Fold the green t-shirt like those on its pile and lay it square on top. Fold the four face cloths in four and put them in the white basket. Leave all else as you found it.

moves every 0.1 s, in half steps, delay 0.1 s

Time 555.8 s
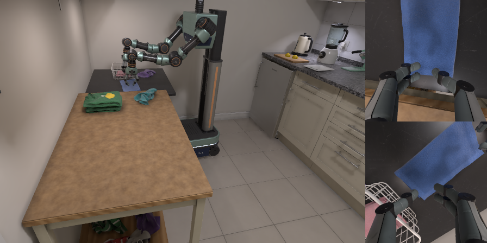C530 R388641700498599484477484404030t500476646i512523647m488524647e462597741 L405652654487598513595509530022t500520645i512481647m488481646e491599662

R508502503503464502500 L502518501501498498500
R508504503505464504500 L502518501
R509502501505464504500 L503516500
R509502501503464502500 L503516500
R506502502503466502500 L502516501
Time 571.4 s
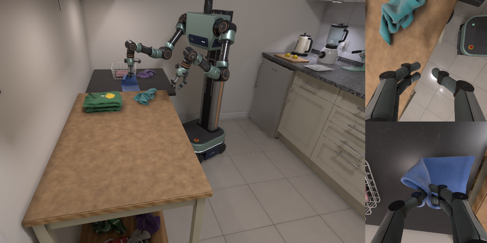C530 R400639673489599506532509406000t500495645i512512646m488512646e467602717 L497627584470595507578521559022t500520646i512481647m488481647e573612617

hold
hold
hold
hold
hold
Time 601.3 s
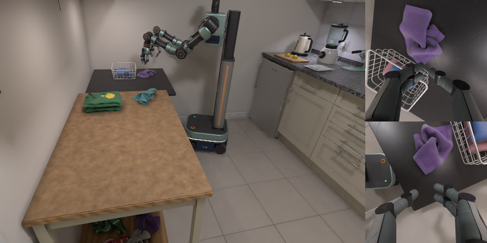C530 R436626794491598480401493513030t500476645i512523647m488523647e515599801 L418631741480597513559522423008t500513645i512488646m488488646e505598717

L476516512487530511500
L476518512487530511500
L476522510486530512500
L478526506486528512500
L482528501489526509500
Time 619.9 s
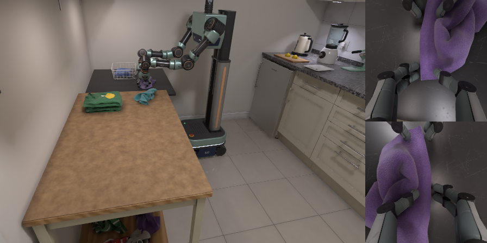C530 R417661701499594465402492481027t500478646i512522646m488522647e492606750 L426661670483594530595508529028t500523645i512478647m488478647e515606666

hold
R503500500t500498500
R503502500 L502500501
L502504501
R503502500t500498501 L500504503
L500506503
R501504498
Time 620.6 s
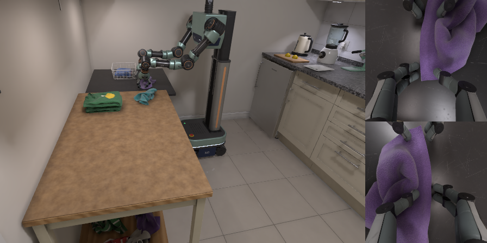C530 R417662701499594465402492481027t500478645i512522646m488522647e492606750 L426662670483594530595508529028t500523645i512478647m488478647e515606666

L502504501
Lt500501501
Rt500497501
hold
Lt500501501
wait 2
Rt500504501i500495500m500495500 Lt500496500i500505500m500505500
Lt500495500
Rt500504500 Lm500506500
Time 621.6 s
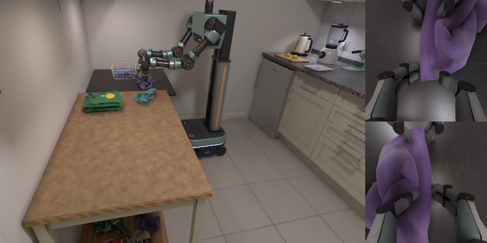C530 R417662701499594465402492481026t500478645i512521646m488521647e492606750 L426662670483594530595508529027t500522645i512479647m488479647e514606666

Rt500505500i500495500m500495500 Lt500496500i500505500m500506500
Rt500505500i500495500m500495500 L502506501t500496500i500505500
R500502500m500495500 Lt500496500i500505500m500506499
Rt500505500i500495500m500495500 L504506501501500498500t500496500i500505500m500507499
R501504498t500505500i500495500m500495500 Lt500496500i500505500
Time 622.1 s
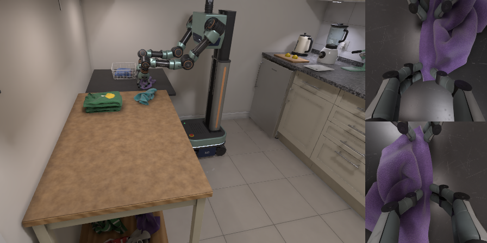C530 R417662700499594465402492481012t500485645i512514646m488515647e492606750 L425662670482594530595509529014t500516645i512486647m488484647e514606666

Rt500505500i500495500m500494500 Lt500495500i500505500
R503504500t500505500i500495500m500494500 L506508502t500495500i500505500m500507499
Rt500505500i500495500m500494500 Lt500494500i500505500
Rt500505500i500495500m500493499 Lt500500499i500505500m500507499
Rt500505500i500495500m500492499 Lt500502500i500505500m500507499
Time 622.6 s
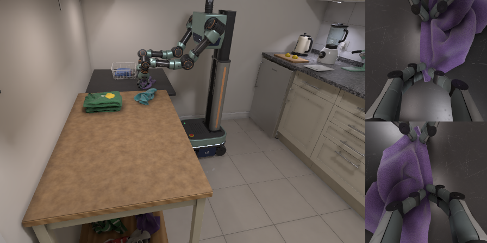C530 R417662700498594465402491481001t500492646i512507647m488511648e492606750 L425662670482594530595509529004t500511646i512493647m488486647e514606666

Rt500506500i500495500m500492499 Li500506500
Ri500495500m500491499 L506508502m500507499
Rt500502499m500491498 Lm500507499
Rt500513494i500491496m500487495
R504508501t500524487i500484491m500479490 Lm500507499
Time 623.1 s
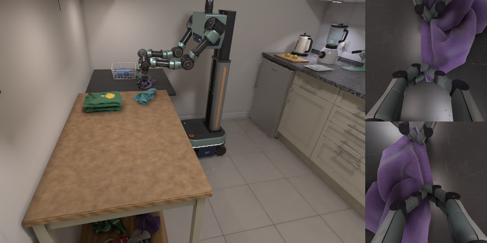C530 R417661700498594465402491481000t500493647i512502648m488510649e492606750 L425662670482594530595509529002t500513646i512498648m488490647e514606666

R506506502t500531480i500479487m500473485 Lm500507499
hold
R504506501 Lm500507499
Rt500528482 L509508501m500508499
Lt500495498i500505497m500506497
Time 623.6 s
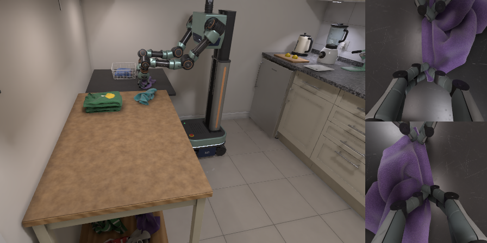C530 R417661700498594465402491481000t500497646i512498645m488510648e492606750 L425661670482594530595509529001t500513646i512498648m488493648e514605666

Lt500484493i500513493m500513493
Lt500475487i500520489m500520489
Lt500473485i500521488m500520489
Lt500476486i500517490
L503508500
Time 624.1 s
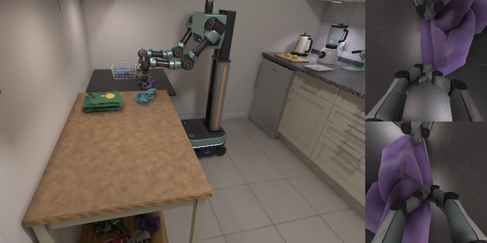C530 R417661700498594465402491481000t500497646i512498645m488510648e492606750 L425662671482594530595509529000t500505643i512505644m488497646e514606666

Lt500482489
R503506500 L506506499
hold
L506508499
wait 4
R503502502t500523485i500486492m500476488 L506504499t500485491i500511493m500514492
R503498502t500507493i500501497m500490494 L504500498t500498498i500496499m500500498
R502490504t500487499i500513500m500507498 L505492496t500514502i500479502m500484501
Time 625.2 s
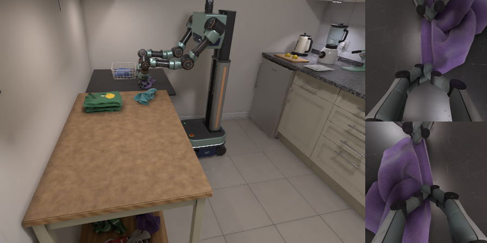C530 R417661700498594465402491481000t500497646i512498645m488510648e492606750 L425662671483594531595508529000t500504642i512505644m488499645e514606666

R501482506t500481500i500519501m500513499 L506484495t500520503i500474502m500479501
R499478504t500478501i500518502m500515499 L505480496t500522504i500475503m500478502
R500478503t500486501i500516502m500511500 L504478498t500512502m500488501
R500478503t500495500m500504500 L501480498t500504501i500494501
R499478502 L500480500i500498500
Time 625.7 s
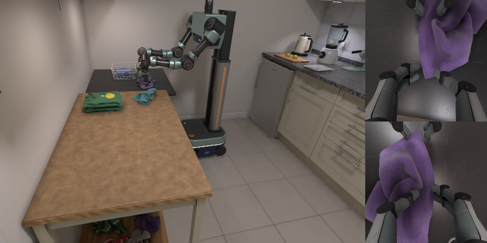C530 R417658701499594465402492481027t500476645i512518646m488522646e492606750 L426658669483594530595508529030t500525645i512479647m488478646e514606666

R499478502 L498478499t500499500
R499480502 L500480497
R497484500 L501484498
R500488500 L501488498
R502492501 L500492500
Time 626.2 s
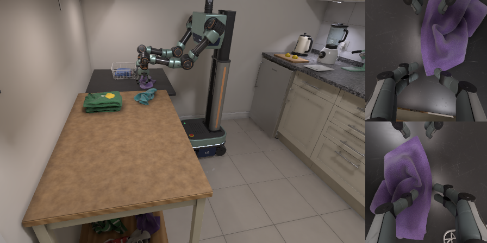C530 R416653702499594465402492481030t500476645i512523647m488523647e491606749 L425654669483594530595508529031t500524646i512477647m488477646e514605666

hold
hold
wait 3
L504500501
hold
hold
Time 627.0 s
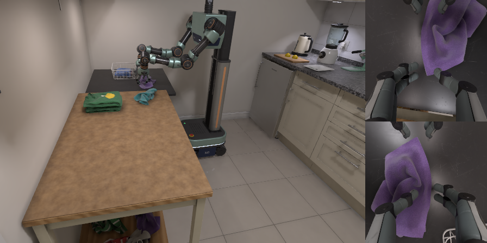C530 R416652702499594465402492481030t500476645i512523647m488523647e491606749 L425653669483594531595508529031t500524646i512477647m488477646e513605666

hold
R499500504500498500500t500508500i500492500m500492500 L503498502t500491500i500508500m500508500
R499500509501496498500t500511500i500488500m500488500 L507500508501500498500t500488500i500512500m500511500
R498502513502492497500t500511500 L511504513502500497500m500511500
R498506516504490495500t500506498i500494498m500495498 L512506514501500496500t500493497i500506498m500505498
R501510513504490495500t500502500i500497500m500497500 L512508511501500496500t500498500i500503500m500502500
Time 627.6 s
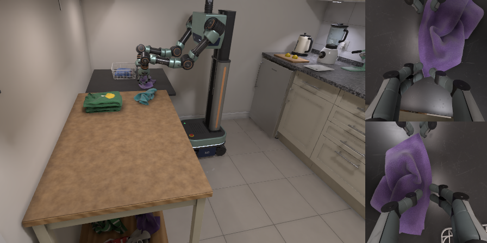C530 R415653704502594467403494477010t500486645i512513647m488513647e489605750 L427654671485594531596506529010t500514646i512487647m488486647e514605666

R504512508502490497500t500506498i500495498m500495498 L511510508501500496500t500494498i500505499m500504499
R506516505t500514494i500489496m500489496 L509514504t500487495i500510497m500510497
R506516502t500501500i500498500m500499500 L508514503t500501501i500500501m500501501
R509518501503500500500t500506498i500495499m500495499 L506514502i500497501m500499501
R509518501t500493504i500506503m500505503 L504514501i500495502
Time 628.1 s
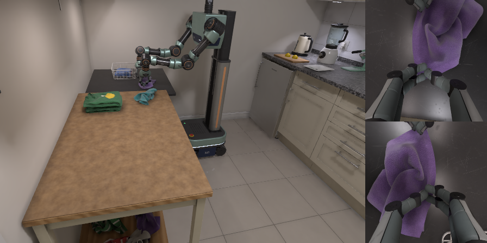C530 R416657705506595469404496471000t500494642i512506645m488507644e488604752 L429658672487594532596503529000t500506643i512493645m488492645e515606667

R506514502500500500500 L504512501
R506508502 L503506500
L502502501
hold
R500498500
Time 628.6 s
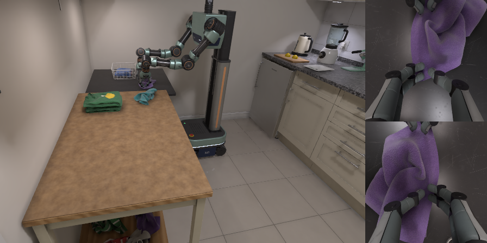C530 R417660706506595469404497471005t500489645i512511647m488510647e489605752 L429660672487594532596504529006t500512646i512489647m488490646e516607667

hold
hold
hold
L502500501
R503502500
L502502501
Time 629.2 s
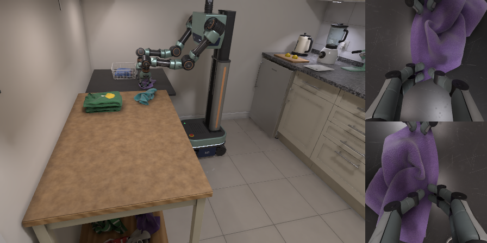C530 R417660706506595469404497471005t500489645i512511647m488511647e488605752 L429661672487594532596504529006t500512646i512489647m488490646e516607667

R503502500 L500502503
R503502500 L500502503
R504504498t500499500 L502502501
hold
Lm500499501
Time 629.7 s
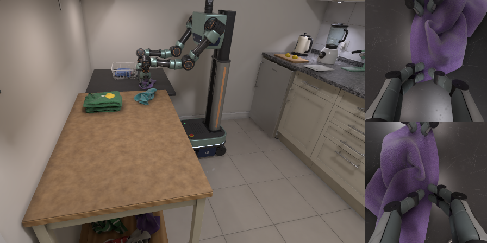C530 R417661705506595469404496471005t500488645i512511647m488510646e489605752 L429661673487594531596504529006t500512646i512489647m488490646e515606668

hold
R502500501
Rm500502501
R498502496 L500502497m500498501
R494502491 L496502492
R488500486 L491502486
R483500483t500499501 L486504482
R481500479m500503501 L485504479
